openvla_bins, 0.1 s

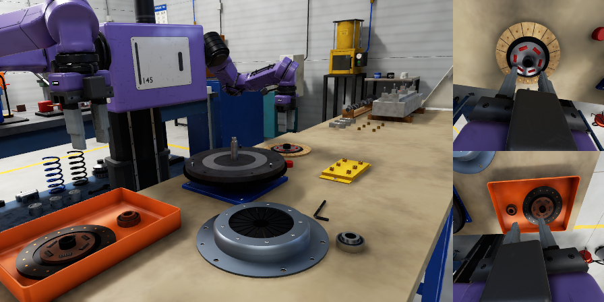R -252 -22 617, 5 96 28, -53 26 -81, 40. L 224 -89 1241, 4 96 28, -64 24 -73, 46. Base. Camera 361, -5 -96 -28

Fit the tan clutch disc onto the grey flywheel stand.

128 128 128 128 128 128 109 128 140 132 128 128 128 124 128 128 128
